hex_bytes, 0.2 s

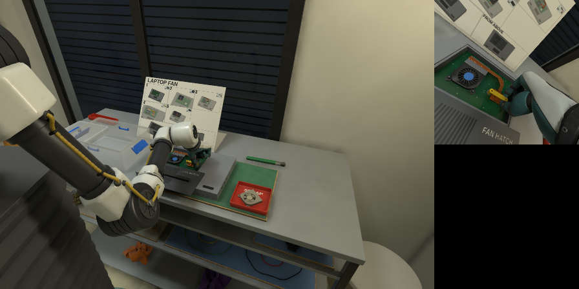R -75 562 734, 0 100 0, 35 0 94, 0, tips 16 37 124, 17 56 126, 7 43 69, -10 41 61, -21 40 56. Base. Camera 1406, 1 54 84, 100 -1 0

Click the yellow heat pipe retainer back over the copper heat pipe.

7F98067FD800800800FF68008008008008008008008017DD8018007EC7FA7FF7EB800800800
